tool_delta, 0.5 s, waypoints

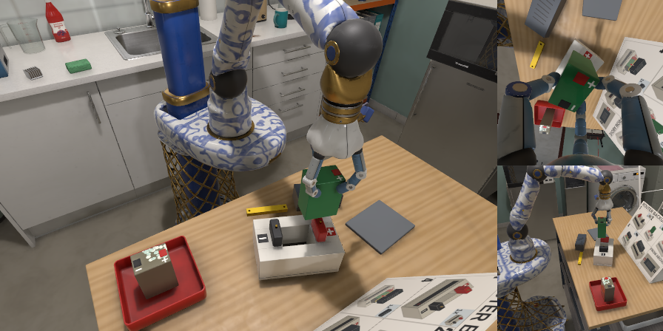R 145 398 404, 2 100 -2, 20 -2 -98, 49, tips 0 -42 147, 24 15 145, -24 15 145. Camera 623, 0 66 75, 100 0 0

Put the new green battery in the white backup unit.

R457504497501499510485t500527492i496482495m504482495
